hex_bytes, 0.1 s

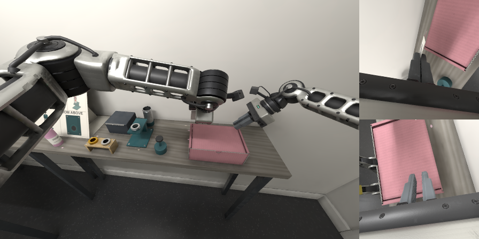R 248 343 387, -61 79 11, 15 -2 99, 12. L 81 260 367, 8 74 66, -8 67 -74, 0. Base. Head 6 39. Camera 473, 0 63 78, 100 0 0

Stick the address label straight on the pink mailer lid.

800800800800800800E3190D836819800800800FFF800800800800800
